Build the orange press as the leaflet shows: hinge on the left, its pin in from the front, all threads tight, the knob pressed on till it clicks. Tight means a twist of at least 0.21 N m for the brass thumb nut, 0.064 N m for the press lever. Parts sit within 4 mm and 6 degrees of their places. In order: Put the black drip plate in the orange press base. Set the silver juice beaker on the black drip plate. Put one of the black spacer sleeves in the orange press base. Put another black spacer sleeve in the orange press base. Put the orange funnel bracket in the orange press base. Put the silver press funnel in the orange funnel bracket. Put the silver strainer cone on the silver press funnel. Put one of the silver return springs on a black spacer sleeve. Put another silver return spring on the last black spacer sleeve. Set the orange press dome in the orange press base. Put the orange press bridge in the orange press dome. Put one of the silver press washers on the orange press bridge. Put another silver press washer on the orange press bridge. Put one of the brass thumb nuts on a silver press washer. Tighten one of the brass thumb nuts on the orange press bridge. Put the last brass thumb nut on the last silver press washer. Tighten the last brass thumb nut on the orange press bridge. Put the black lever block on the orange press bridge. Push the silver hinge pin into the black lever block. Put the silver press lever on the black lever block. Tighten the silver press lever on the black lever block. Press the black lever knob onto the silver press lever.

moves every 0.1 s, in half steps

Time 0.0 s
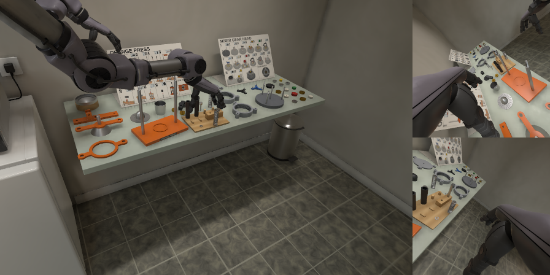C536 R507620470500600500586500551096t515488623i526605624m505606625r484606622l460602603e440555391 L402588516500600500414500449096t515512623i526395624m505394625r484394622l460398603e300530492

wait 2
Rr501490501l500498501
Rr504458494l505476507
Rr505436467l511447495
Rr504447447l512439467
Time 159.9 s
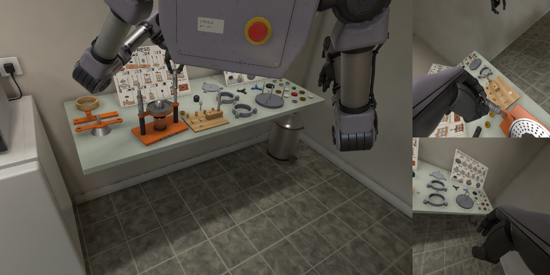C536 R623598486497600501517499599031t515524624i522569625m505570626r489540566l473538559e606592394 L474606517500600499409500458014t515468624i522439625m505440625r488457556l472460551e421581439

L500562500
L500562500
L500552500
L500536500
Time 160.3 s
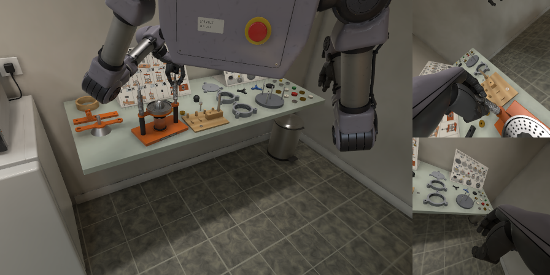C536 R623598486497600501517499599031t515524624i522569625m505570626r489540566l473538559e606592394 L474618517500600499409500458014t515468624i522439625m505440625r488457556l472460551e427586434

L498526501
L499520498
hold
L500502500
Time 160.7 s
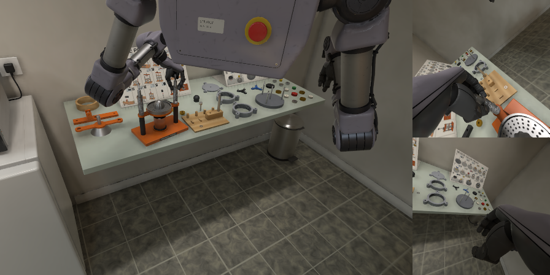C536 R623598486497600501517499599031t515524624i522569625m505570626r489540566l473538559e606592394 L474623517500600500409500458014t515468624i522439625m505440625r488457556l472460551e429588433

hold
hold
Lt501485496i500507498m500509496
L500500500499502498500t500495499i500502500m500503499
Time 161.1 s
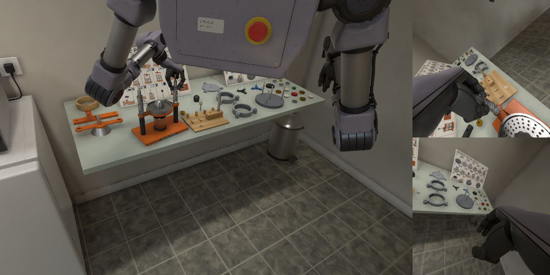C536 R623598486497600501517499599031t515524624i522569625m505570626r489540566l473538559e606592394 L474623517500600500409500458015t515469624i522439625m505440625r488457556l472460551e429588433

Lt500501500i500499500m500499500
hold
Li500499500m500499500
Lt500500499i500499500
Lt500502500i500497500m500497500
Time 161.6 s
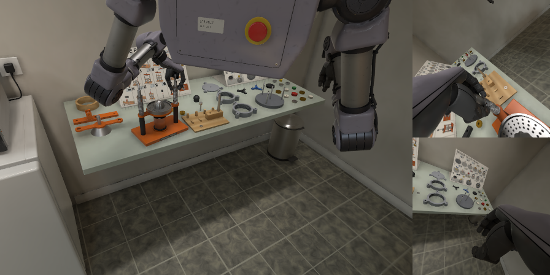C536 R623598486497600501517499599031t515524624i522569625m505570626r489540566l473538559e606592394 L474623517501600499409501459019t515471624i522437625m505438626r488457556l472460551e429587433

Lt500507500i501493500m500492500r500501503l500501502
Lt500506500m500492499r500502506l501502505
Lt500503500i500497500m500495500r500502508l501503506
Lm500499500l500501505
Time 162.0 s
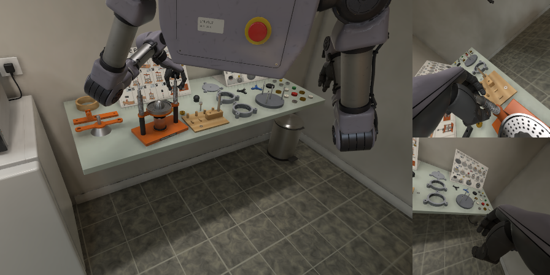C536 R623598486497600501517499599031t515524624i522569625m505570626r489540566l473538559e606592394 L474623517501600499409501459031t515476624i522430625m505430625r489459561l473462555e429587433

L500488500t500502500i500498500m500498500r500500504l500500504
L500468500t500505500i501494500m500495500r500500503
L493458505500492500500t500509500i501491500m500491500
L484466510500478500500t500511500i501489500m500489500l500500501
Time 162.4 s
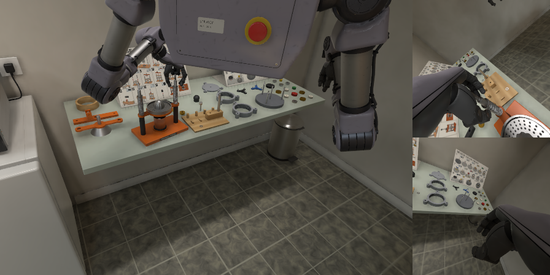C536 R623598486497600501517499599031t515524624i522569625m505570626r489540566l473538559e606592394 L473617517501600499410500456040t515480624i523425625m505426625r489460566l473462559e426585434

L472484512498468501500t500512500i501489500m500489500
L458498513497460499500t500512500i501489500m500489500
L444508509499456498500t500512500i501489500m500489500
L429520504498454501500t500510500i501491500m500490500
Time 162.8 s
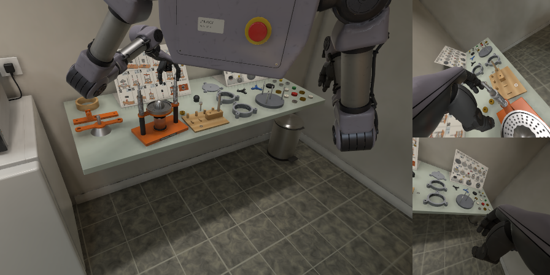C536 R623598486497600501517499599031t515524624i522569625m505570626r489540566l473538559e606592394 L465616520502600498426500433068t515495624i524412626m505412626r489460566l473462559e416580431

L420528501499452503500
L412532498499452503500i500497500
L411534489498456501500
L409536484496456501500
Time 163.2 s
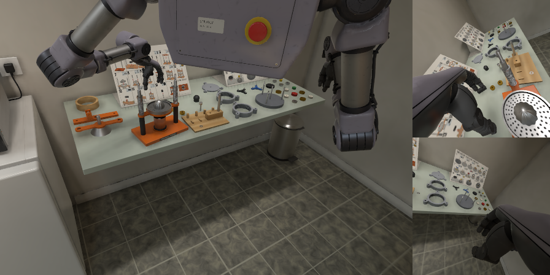C536 R623598486497600501517499599031t515524624i522569625m505570626r489540566l473538559e607592394 L449621519501600497450498414081t515501624i525406626m505405625r489460566l473462559e403568424

L410536481496456501500
L412538479496456501500
L410538475498456501500
L409540471499456503500
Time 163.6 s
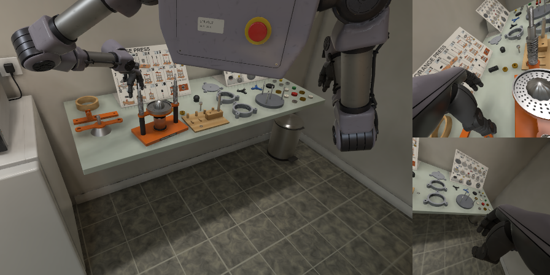C536 R623598486497600501517499599031t515524624i522569625m505570626r489540566l473538559e606592394 L427630514502600495484495401081t515501624i525406626m505405625r489460566l473462559e394555420

L413540470499456503500
L415540469501456502500
L416540468503458501500
L420540465503458503500
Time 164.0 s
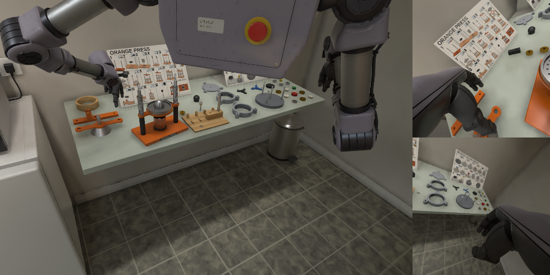C536 R623598486497600501517499599031t515524624i522569625m505570626r489540566l473538559e606592394 L409639508503600496516495401081t515501624i525406626m505405625r489460566l473462559e392551416

L423540464503458503500
L430536465504462505500
L441530470504466505500
L453526474503472503500
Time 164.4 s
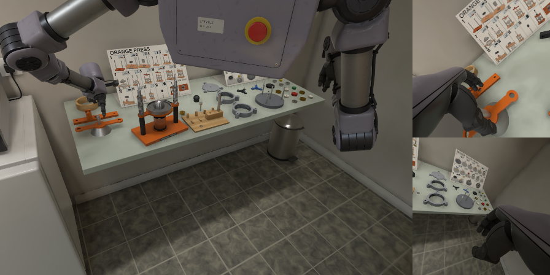C536 R623598486497600501517499599031t515524624i522569625m505570626r489540566l473538559e606592394 L394646500501600499543499410081t515501624i525406626m505405625r489460566l473462559e394553410

L466520482501480502500
L484508491501492502500
hold
L500500500
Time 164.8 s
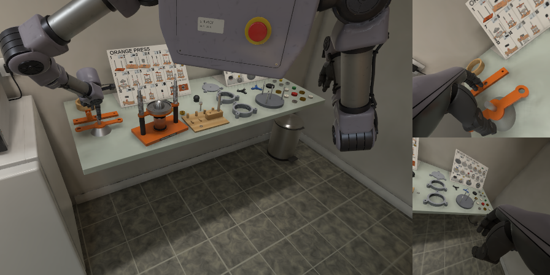C536 R623598486497600501517499599031t515524624i522569625m505570626r489540566l473538559e606592394 L389649498500600500550500414081t515501624i525406626m505405625r489460566l473462559e395555409

hold
hold
L500520500t500497500i500503500m500503500
L501542502t500495500i500504500m500505500
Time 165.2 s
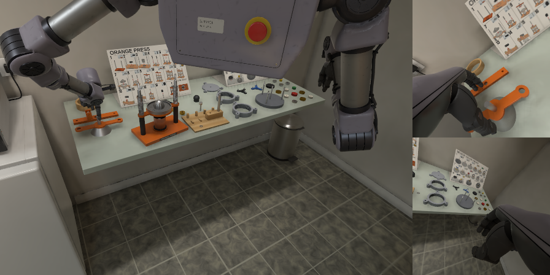C536 R623598486497600501517499599031t515524624i522569625m505570626r489540566l473538559e606592394 L389649498500600500550500414081t515501624i525406626m505405625r489460566l473462559e396557408

L504548501i500504500
L503544501t500495500i500504500m500505500
L500538500t500495500i500504500m500505500
L500534500t500495500i500504500m500505500
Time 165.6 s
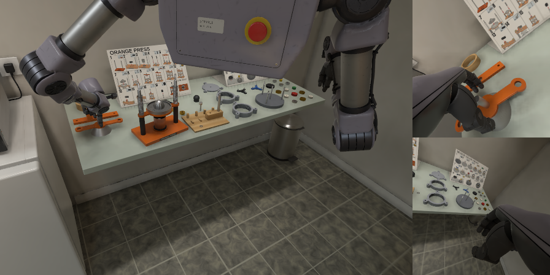C536 R623598486497600501517499599031t515524624i522569625m505570626r489540566l473538559e606592394 L389660498500600500550500414068t515495624i524411626m505412625r489460566l473462559e405568408

L500526500t500495500i500505500m500505500
L501520502t500496500i500505500m500505500
Lt500496500i500505500m500505500
Lt500496500i500505500m500505500
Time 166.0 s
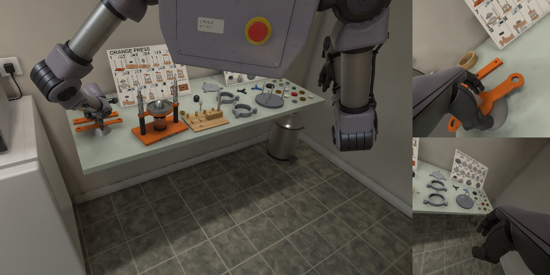C536 R623598486497600501517499599031t515524624i522569625m505570626r489540566l473538559e606592394 L390664498500600500550500414058t515490624i524416625m505417626r489460566l473462559e409572408

Lt500496500i500505500m500505500
Lt500496500i500505500m500505500
L500500500t500496500i500505500m500505500
Lt500501500i500505500m500505500
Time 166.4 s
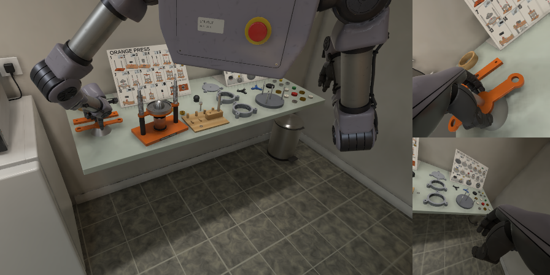C536 R623598486497600501517499599031t515524624i522569625m505570626r489540566l473538559e606592394 L390664498500600500550500414048t515486624i523423626m505423626r489460566l473462559e409572408

Li500505500m500500499
Lt500497500i500501500m500502499
Lt501483498i500505499m500506498r500500498l500500498
Lt502472495i499510498m500512497r500500497
Lt502469493i499513497m500514496l500500497
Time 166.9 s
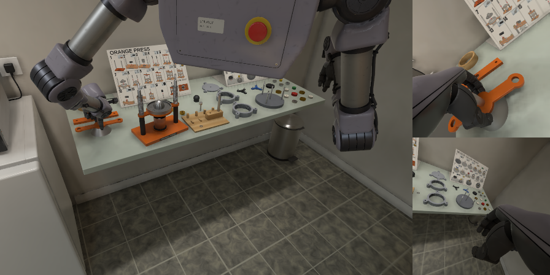C536 R623598486497600501517499599031t515524624i522569625m505570626r489540566l473538559e606592394 L390664498500600500550500414045t515485624i523425625m505425625r489460564l473462558e409572408

Lt502471493i499513497r500500497
L500496500t502470493i499515497m500516496r500500497l500500498
L500482500l500500498
L503462503498500501500r500500497l500500498
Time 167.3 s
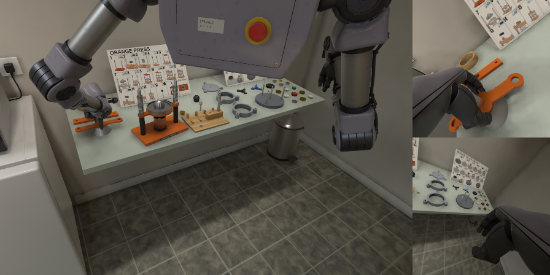C536 R623598486497600501517499599031t515524624i522569625m505570626r489540566l473538559e606592394 L390663498500600500550500414044t514484624i523426625m505425625r489460561l473462556e407571408

L512438510496496499500
L528424518495494498500t504470493m500516495r500499497l500499498
L545418524495494498500
L559418528495494498500
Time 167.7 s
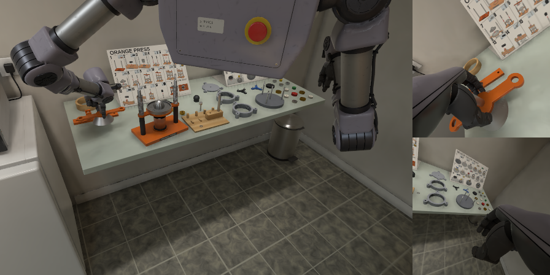C536 R623598486497600501517499599031t515524624i522569625m505570626r489540566l473538559e606592394 L395648501501600497553497415044t515484624i523426625m505425626r488459558l473462553e398561410

L569418526496492499500r500499498l500499498
L574424522496492501500
L580428516499494503500
L587430511499496504500
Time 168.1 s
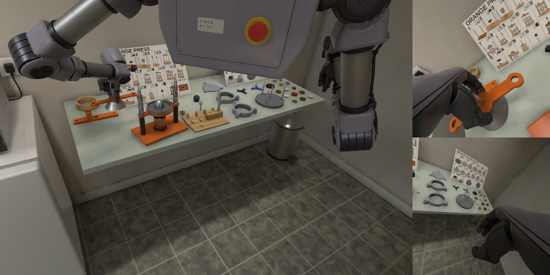C536 R623598486497600501517499599031t515524624i522569625m505570626r489540566l473538559e606592394 L411632506500600495558496419044t515484625i523426625m505425626r488458556l472461551e397560413

L583432506499496504500
L585430506501494504500
L581428507503494503500
L583430506503496501500
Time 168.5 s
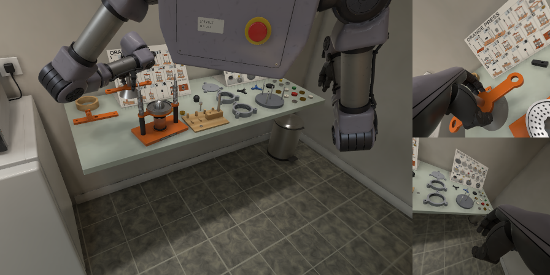C536 R623598486497600501517499599031t515524624i522569625m505570626r489540566l473538559e606592394 L428617507497600497561499421044t515484625i523426625m505425626r488458556l472461551e413578413

L582428505503498501500
L585432501502498499500
L589444494501496497500
L584464487501496497500
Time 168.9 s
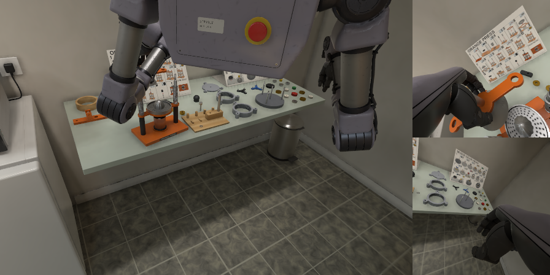C536 R623598486497600501517499599031t515524624i522569625m505570626r489540566l473538559e606592394 L446603507498600499563500422044t515484625i523426625m505425626r488458556l472461551e447595419

L569490480501498497500
L548506479501498497500
L523508487
hold
